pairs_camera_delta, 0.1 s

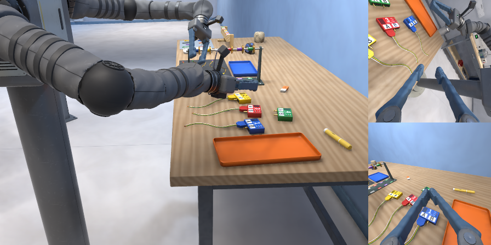R 215 -117 1054, 81 -1 58, 57 25 -78, 0. L 51 -253 1299, -10 88 -47, -70 -39 -60, 34. Camera 1308, -3 -91 -42

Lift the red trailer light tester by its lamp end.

R: position x=+19 y=-4 z=+27 rotation rx=-9.4 ry=-9.7 rz=-4.7 | L: position x=+6 y=+5 z=+2 rotation rx=-1.7 ry=-7.7 rz=+0.1
